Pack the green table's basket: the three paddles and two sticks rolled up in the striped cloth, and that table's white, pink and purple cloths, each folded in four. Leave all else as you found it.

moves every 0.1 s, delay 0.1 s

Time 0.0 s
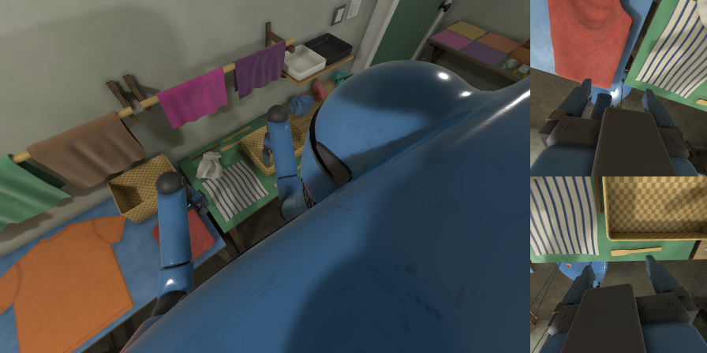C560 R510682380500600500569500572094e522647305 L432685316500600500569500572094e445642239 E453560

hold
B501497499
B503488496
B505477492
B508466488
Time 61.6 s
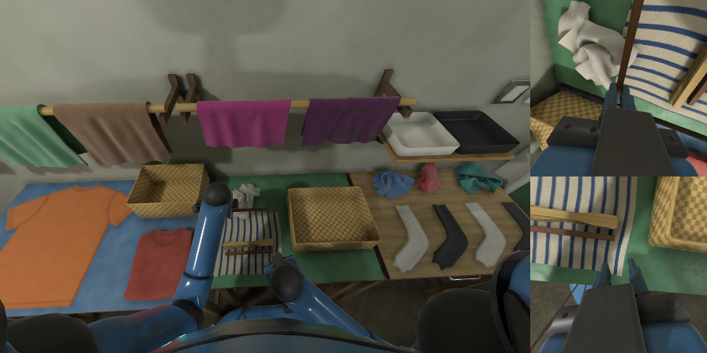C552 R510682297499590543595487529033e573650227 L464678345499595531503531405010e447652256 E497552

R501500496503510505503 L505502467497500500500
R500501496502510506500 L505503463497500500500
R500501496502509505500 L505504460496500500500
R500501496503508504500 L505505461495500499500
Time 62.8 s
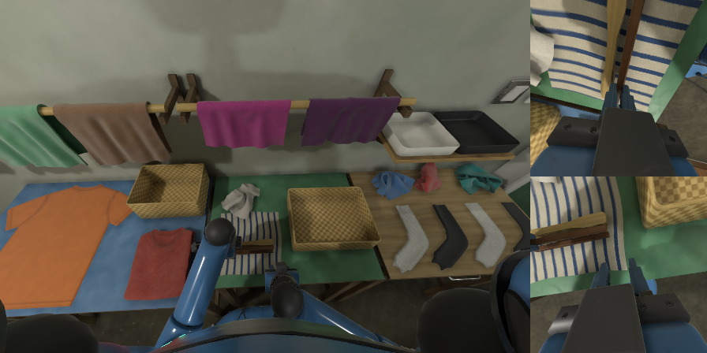C552 R510684294499586550600500503036e580647227 L468686310499599513503513401010e441653233 E497552

hold
L500500500
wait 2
L500501500499500500500
L500503500
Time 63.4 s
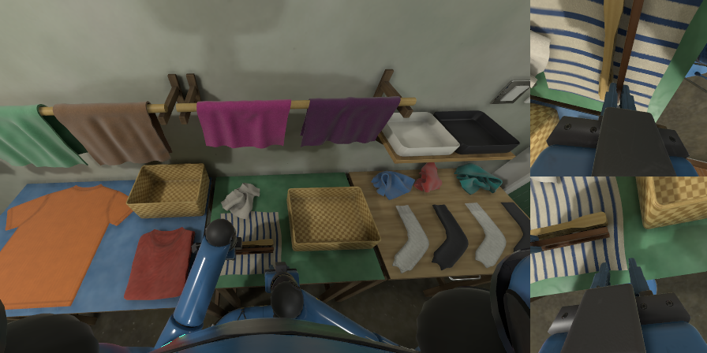C552 R510684294499586550600500503036e580648228 L468687310499599513503513401010e440653232 E497552

L500504500499500499500
L500504499499500499500
L500504499499500500500
L500504500499500500500
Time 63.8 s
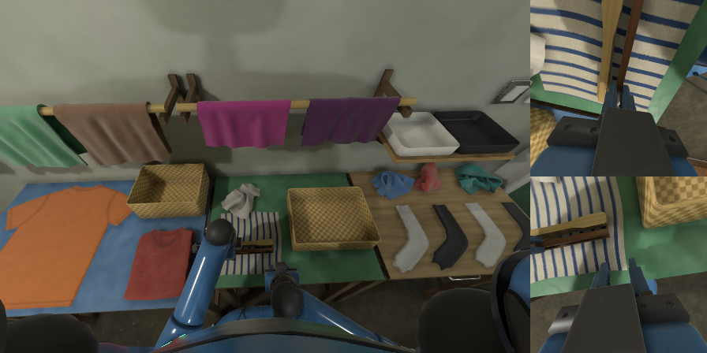C552 R510684294499586550600500503036e580648228 L468689310500599511503511401010e441653232 E497552

L500504500498500500500
L500504500
L500502500
hold
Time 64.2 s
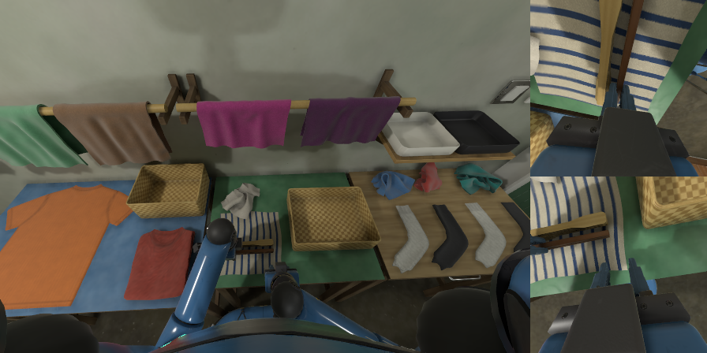C552 R510684294499586550600500503036e580648228 L468691310500600509503509400010e441654233 E497552

hold
L500500499500500500510
L500500500500500500506
hold
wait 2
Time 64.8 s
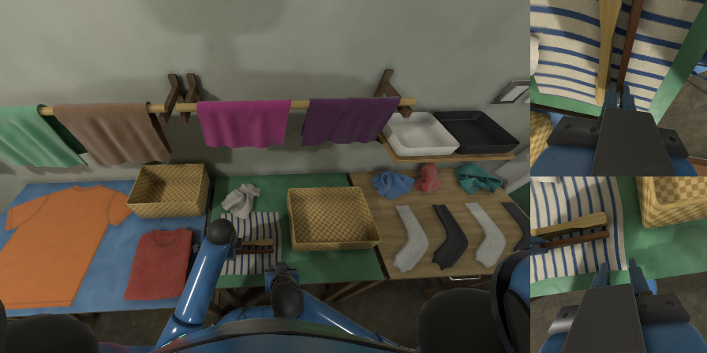C552 R510684294499586550600500503036e580648228 L468691310500600509503509400017e441653233 E497552

hold
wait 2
R500500500 L500499500
R500501500 L500497500
Re501493499 L500493500e500493500
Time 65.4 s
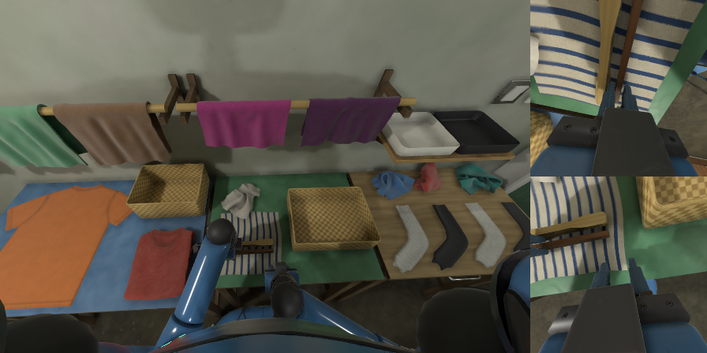C552 R510684294499586550600500503036e580648228 L468691310500600509503509400016e441653233 E497552

Re502488499 L500490500e500489499
Re502486499 L500489500e500487499
Re502485499 L500487499e500486500
Re502482499 L500483499e500483500
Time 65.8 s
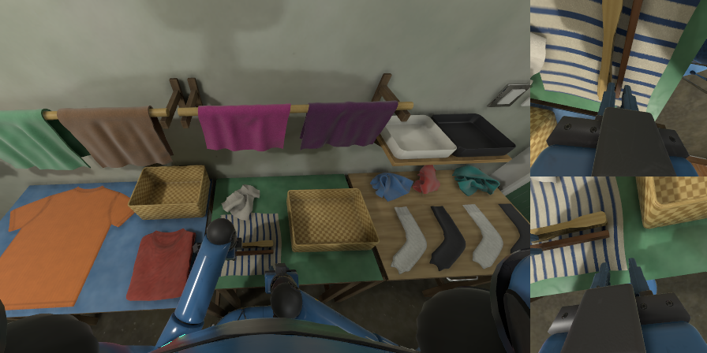C552 R510689294499586550600499503036e581647227 L468690310500600509503509400016e441653233 E497552

Re502481499 L500482500e500481500
Re501480499 L500481500e500480500
Re501480499 L500480500e500480500
Re500480500 L500479500e500480500
